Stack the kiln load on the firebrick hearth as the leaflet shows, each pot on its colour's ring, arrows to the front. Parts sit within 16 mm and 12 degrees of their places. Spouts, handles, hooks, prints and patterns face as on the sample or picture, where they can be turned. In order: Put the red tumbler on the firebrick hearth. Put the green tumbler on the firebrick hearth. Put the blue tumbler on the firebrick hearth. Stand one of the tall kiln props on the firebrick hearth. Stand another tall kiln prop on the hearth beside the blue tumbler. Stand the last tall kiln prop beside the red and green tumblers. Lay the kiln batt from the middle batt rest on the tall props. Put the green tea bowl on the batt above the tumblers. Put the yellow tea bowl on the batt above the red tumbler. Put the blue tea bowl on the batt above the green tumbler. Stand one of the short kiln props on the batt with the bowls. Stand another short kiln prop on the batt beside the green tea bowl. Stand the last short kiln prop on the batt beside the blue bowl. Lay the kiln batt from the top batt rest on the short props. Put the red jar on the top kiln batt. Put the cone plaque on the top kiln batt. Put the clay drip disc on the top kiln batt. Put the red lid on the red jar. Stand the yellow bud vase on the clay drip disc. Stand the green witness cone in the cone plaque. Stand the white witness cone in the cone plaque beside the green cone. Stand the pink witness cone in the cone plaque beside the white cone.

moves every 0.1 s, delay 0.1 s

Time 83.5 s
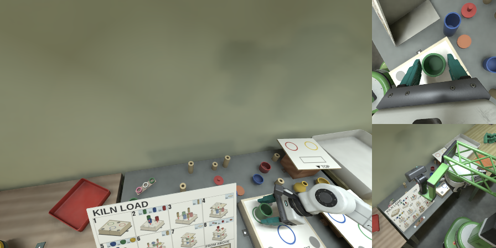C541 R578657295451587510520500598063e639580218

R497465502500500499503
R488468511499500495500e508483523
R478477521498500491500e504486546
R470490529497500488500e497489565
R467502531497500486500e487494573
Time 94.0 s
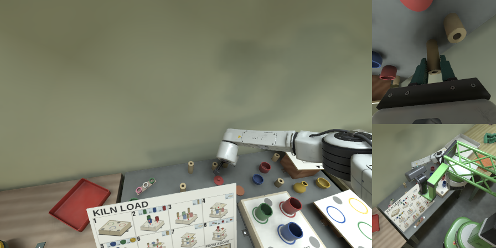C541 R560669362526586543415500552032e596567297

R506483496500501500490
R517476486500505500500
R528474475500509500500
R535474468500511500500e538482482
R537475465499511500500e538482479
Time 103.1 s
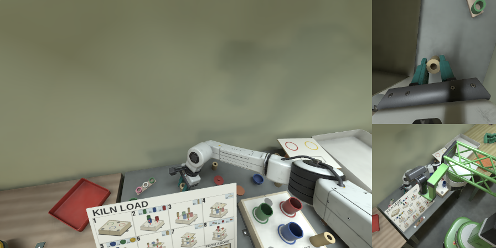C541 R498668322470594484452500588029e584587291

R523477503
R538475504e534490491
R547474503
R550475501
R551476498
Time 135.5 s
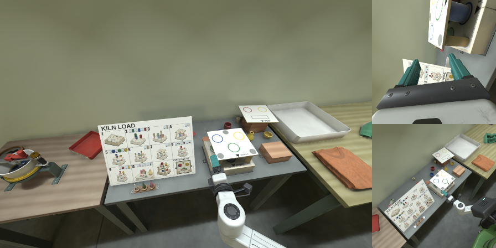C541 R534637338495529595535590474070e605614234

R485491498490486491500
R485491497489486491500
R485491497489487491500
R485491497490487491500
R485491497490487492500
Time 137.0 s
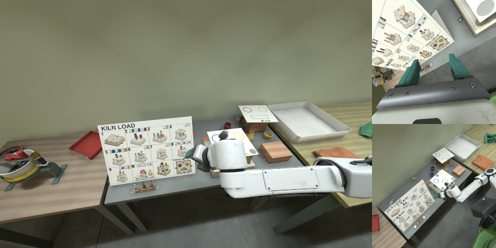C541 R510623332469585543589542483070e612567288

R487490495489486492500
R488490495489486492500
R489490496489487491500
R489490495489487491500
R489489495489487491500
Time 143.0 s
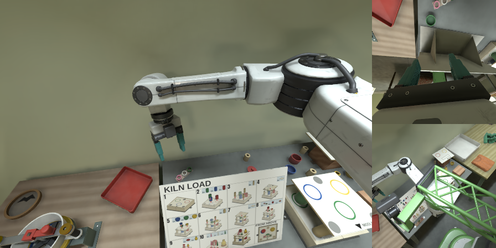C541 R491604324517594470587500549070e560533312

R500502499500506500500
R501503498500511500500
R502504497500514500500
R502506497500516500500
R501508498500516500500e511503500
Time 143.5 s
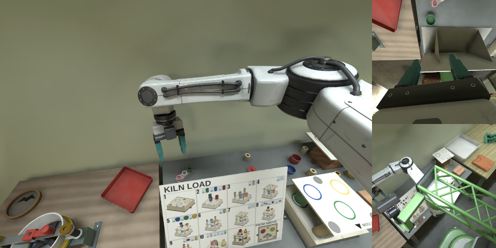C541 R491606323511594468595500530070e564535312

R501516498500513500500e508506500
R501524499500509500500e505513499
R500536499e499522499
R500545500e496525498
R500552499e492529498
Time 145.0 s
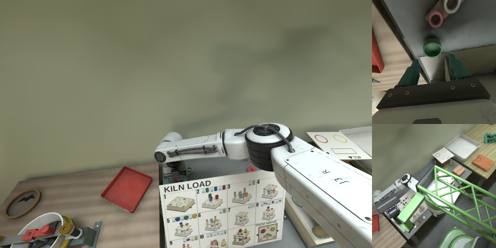C541 R491667323506594466599500517070e553570305

hold
hold
hold
hold
R500506500
R500513500
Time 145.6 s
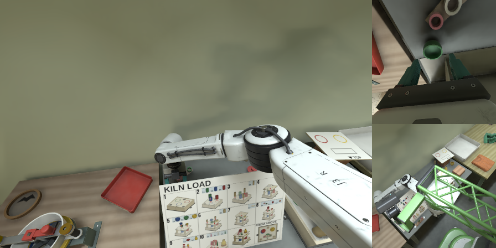C541 R491668323506594466599500517070e553570304

R499520499
R499523499500501500477
R500520500
R500513500
R500505500
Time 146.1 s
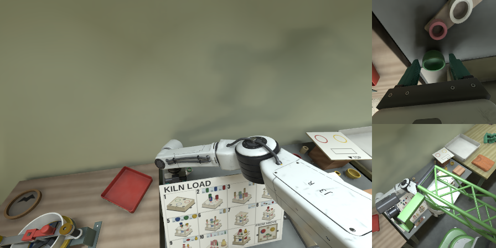C541 R491678323506594466599500516069e548576301

hold
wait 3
R500500500500500500496
hold
hold
R500491500e504492504
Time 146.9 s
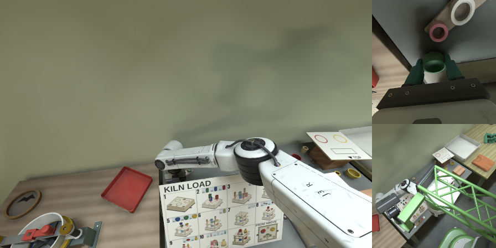C541 R491679323506594466599500516050e548577301

R501481500e510486508
R507467501500501500500e522478512
R514457502500504500500e533474513
R522453504500506500500e542471511
R529455504499508500500e546472507
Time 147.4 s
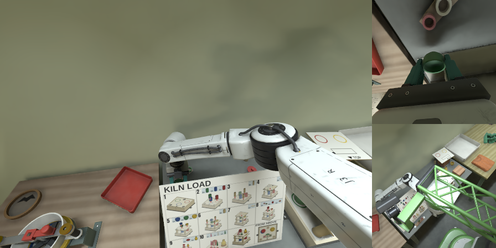C541 R497661324504594467599500511050e562566306

R536459504499510500500e548474503
R539463504499511500500e548475499
R541465504499511500500
R541465504500511500500
R541464502500511500500
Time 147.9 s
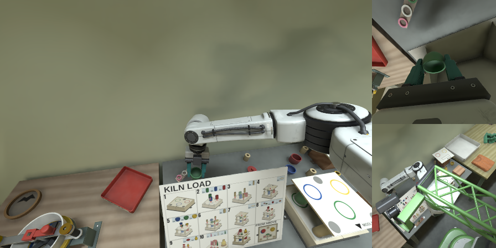C541 R518640326497594467600500491050e588552305

R541465501499511500500e543475486
R541465501499511500500e539473485
R541464500499511500500e538474482
R541464499500511500500e539474478
R541464499500512500500
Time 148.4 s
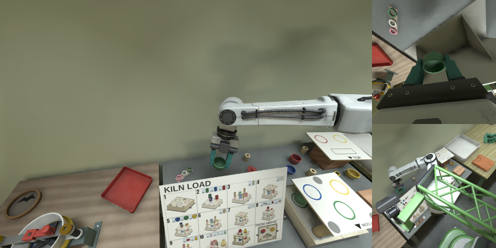C541 R540621327490594468596500470050e611538296

R541465497499512500500
R540465497499511500500
R537468496500510500500e527477473
R535473496500510500500e524478473
R535484495499510500500e521487475
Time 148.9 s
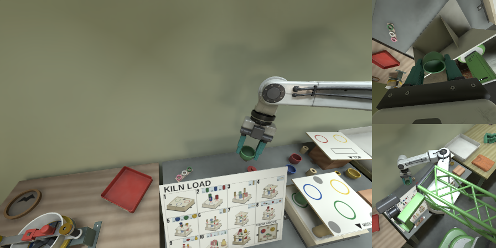C541 R561604325483594471587501451050e627526281

R537494493499511500500e522494472
R543498492500512500500e523495468
R550499489500514499500e524496463
R552500487500515499500e524498459
R551500486500515500500e521496459
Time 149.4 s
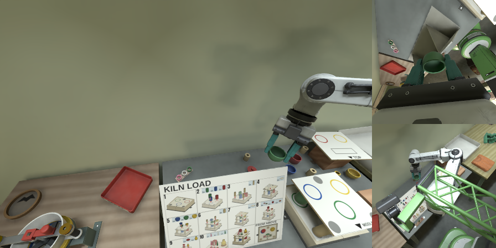C541 R585602320477594475573500431050e640524262

R551501485500515500500e518497460
R550504483500515500500e516499459
R548513482500514500500e513505464
R545521482499513500500e510510469
R542527483500513500500e509515470
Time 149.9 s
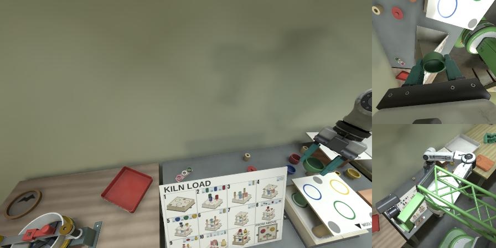C541 R611607311470594482552500415050e648525242

R541530482500513499500e507516473
R540531481500512499500e506516474
R539532480500512500500e505518476
R539531479500512500500e504516476
R537532479500512500500e502519477
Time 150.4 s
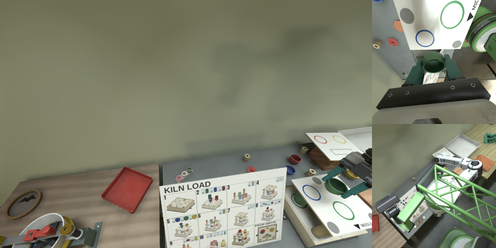C541 R633625301467594489530500405050e651535228

R533526481500510499500e501514481
R528522483500508499500
R519516488500506500500
R512509493500504500500
R506504497
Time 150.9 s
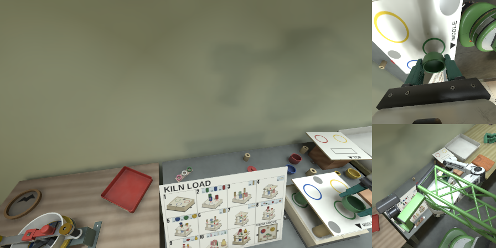C541 R646635294466594494517500401050e651541222

hold
hold
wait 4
R499499500
hold
hold
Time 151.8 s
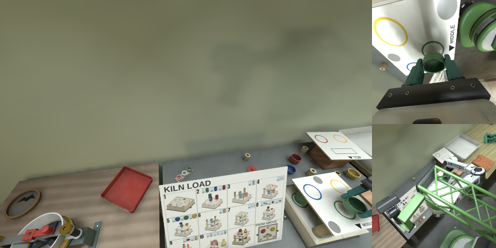C541 R647635293466594494517500401050e651541221

hold
R500503501
R501507501
R501510501
R500510501
R499508501
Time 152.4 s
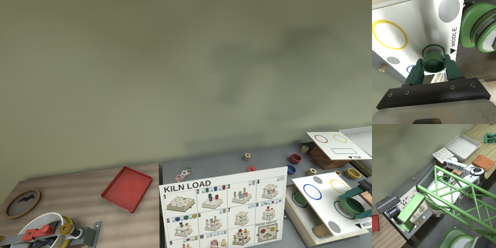C541 R647639294466594494517500401050e651544222

R500505500500500500519
hold
R500500500
hold
hold
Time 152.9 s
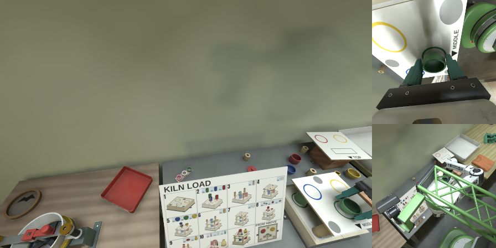C541 R647640294466594494517500401065e651545223

hold
hold
hold
R500493500
R500484500e501487496
R500475500e502481497
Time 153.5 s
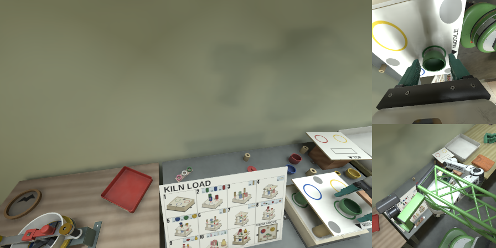C541 R647637294466594494517500401069e651543222

R500473500
R500481499500500500500
hold
hold
hold
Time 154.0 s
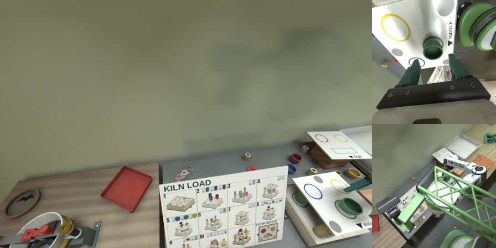C541 R647629294466594494517500401069e651537220

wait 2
B500497500
B499492500
B497487500
B496482500
B495476499
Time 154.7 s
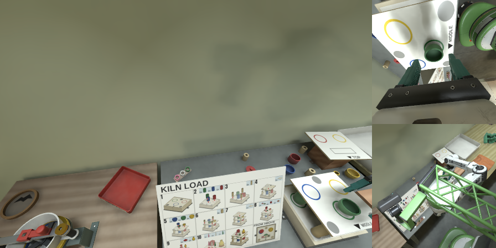C541 R647629294466594494517500401069e653537221

B495471499
B494467500
B493464500
B492461499
B491458499
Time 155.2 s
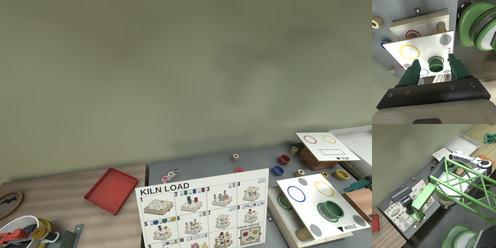C541 R647629294466594494517500401069e651537220

B491455499
B491453499
B491453499
B491453499
B491453499
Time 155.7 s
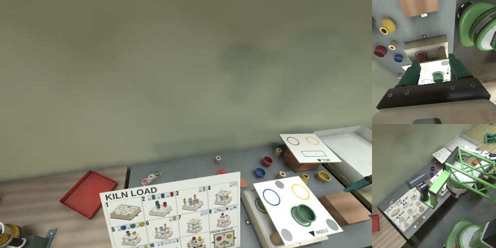C541 R647629294466594494517500401069e654537221

B491454500
B491456500
B492459499
B493461499
B493464499
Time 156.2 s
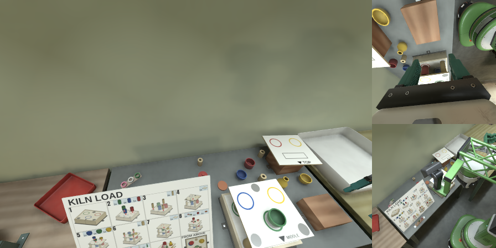C541 R647629294466594494517500401069e651537220

B494469499
B495474500
B496478500
B496483500
B497488500
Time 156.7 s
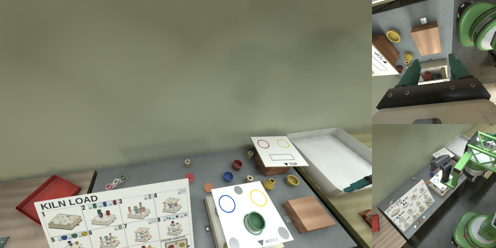C541 R647629294466594494517500401069e652537220

R499499500 B499494500
hold
hold
hold
hold
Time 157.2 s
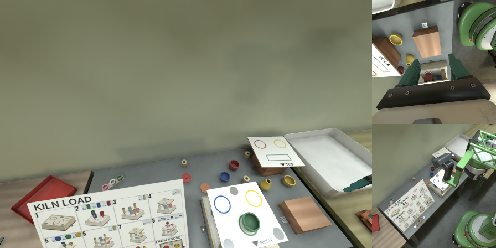C541 R647629294466594494517500401069e651537220

R499502502501498499500
R498505504503495498500
R497509508505491496500
R497512511506487494500
R496514514507485494500
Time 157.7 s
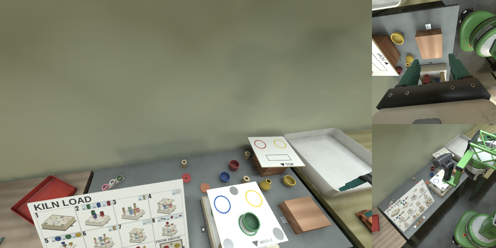C541 R646632297472596497529505404069e651539222

R495515515507485494500
R495515515508485493500e499507507
R496514514508485493500e499506506
R496514514508485493500e499508505
R495515515508485493500e499509506
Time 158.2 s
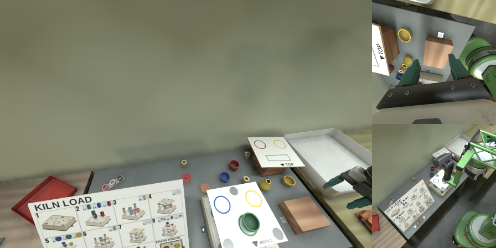C541 R643641305484599504556512418069e651544226

R495514515508484493500
R496514514508485493500
R495515514507485493500
R495514515507485493500
R495514515508485494500
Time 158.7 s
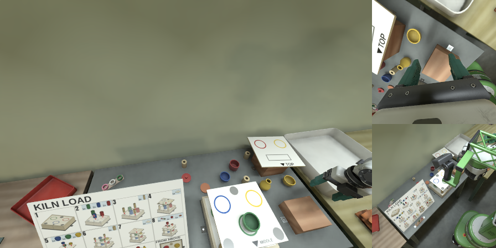C541 R641648313494599514579514440069e650549229

R495514514508485494500
R496514515508485493500
R495514515508485493500
R495513515508485493500
R494513515508484493500
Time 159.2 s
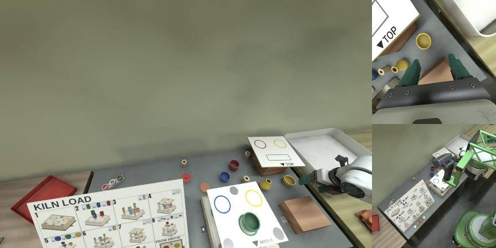C541 R638656321500596528594510466069e648556231

R495514515508484493500
R495514514508485494500
R495511513507487495500
R495509511505489495500
R497506508504493496500
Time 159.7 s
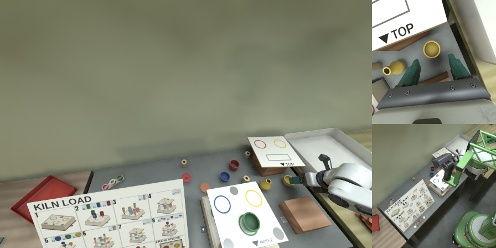C541 R636662328501592539600503491069e646563232

R499504504503496498500
R500502502
hold
R499500500500500500500
R500499499
R500501500
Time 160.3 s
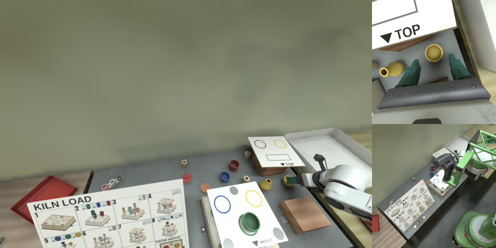C541 R635664330501591542600500497069e645565233

R501507504
R500515508
R500523511
R500526512500500500478
R500522510
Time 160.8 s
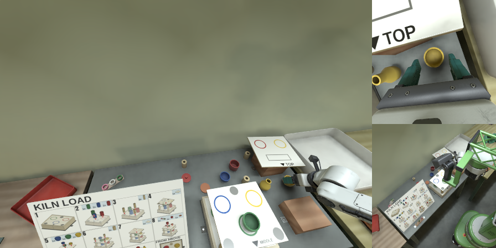C541 R635673334501591542600500497069e641571239

R501515507
R500507503
hold
hold
hold
R500500500500500500495
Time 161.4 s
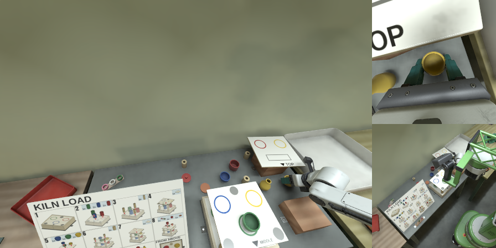C541 R635677336501591542600500497051e640574242

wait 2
R501495495
R501491490
R500485487500499500500
R496480488500498500500
R484472487500495500500
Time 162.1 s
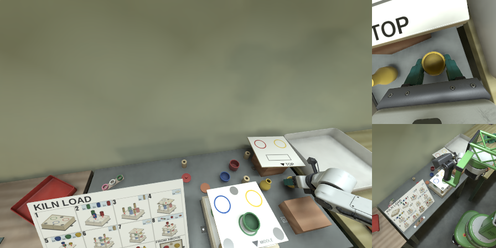C541 R635671331501591542600500498051e643570236

R470467486500491500500e510480484
R462465485500489500500
R459466484500488501500
R457468483500487501500
R456468483500487500500
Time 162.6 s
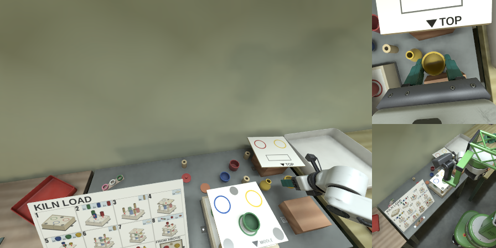C541 R615653323492590542598500518051e648558229

R456469483499487500500e505480498
R456470482499487500500
R455472482500487500500
R453475482500487501500
R451481481500486501500
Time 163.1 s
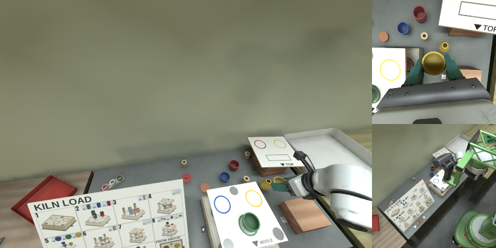C541 R593639314484591539592499539051e649550229

R450488480500485500500e498500514
R455494481500486500500e497507513
R461497484500488500500e496509514
R473499489500492500500e497507511
R483500493499495501500e498503508
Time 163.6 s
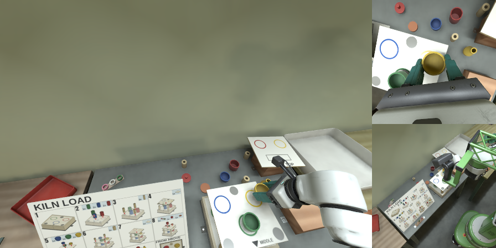C541 R570634304475591534580499560051e649550235

R492500496
hold
hold
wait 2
R501503501
R500507502
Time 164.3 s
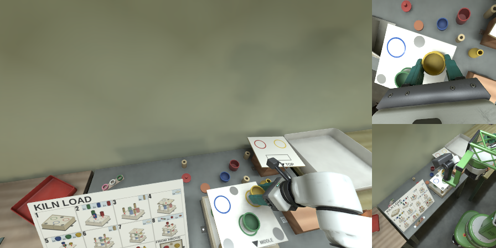C541 R567635303473591533579501562051e648552237

R499509501
R500510500
R500508500
R500505500500500500517
hold
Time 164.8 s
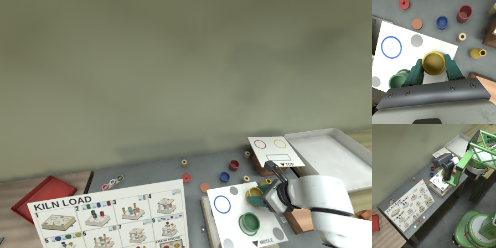C541 R567639303473591533578500562051e647555238

hold
hold
hold
hold
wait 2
R500492500
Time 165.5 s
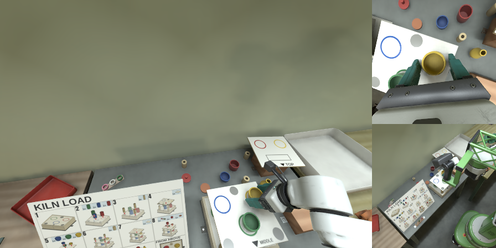C541 R567639303473591533578500562068e647555237

R500484500
R499476503499501499503
R497473508498503499500e500479515
R494482517495507498500e494485530
R492495525492510496500e487493545
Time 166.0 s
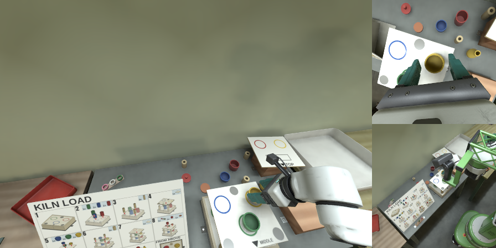C541 R566629306476592532581501559071e647546245

R489506531490512495500
R488514533489514496500
R488522534489514496500
R488528533490513495500
R488534531490513495500
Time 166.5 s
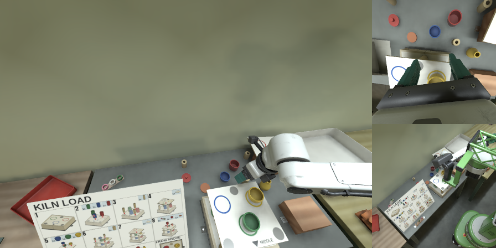C541 R560636323489598517592503538071e633549273

R489539528491512496500
R491542526492511496500
R492542524493509496500
R493539518495507497500
R495533512497505498500
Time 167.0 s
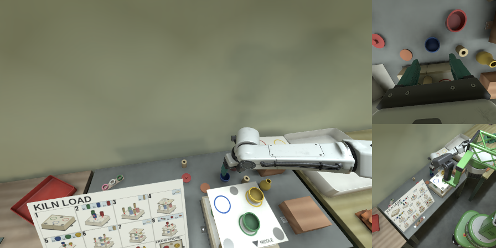C541 R555658337499600503598501518071e614562288

R498523507498503499500
R500514503
R500507500
R500502500
hold
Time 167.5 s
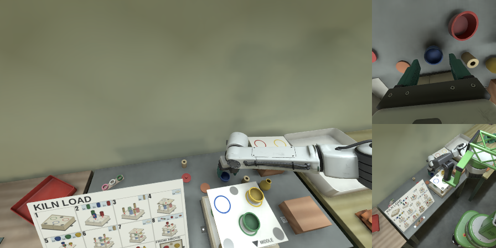C541 R554667340500600500599500514071e610567289

hold
R500504500
R500511501
R499518501
R499521500500500500476
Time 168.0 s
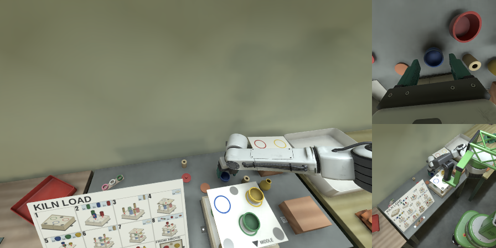C541 R554672340500600500599500514071e608570289

R500517500
R501511499
hold
R500501500
hold
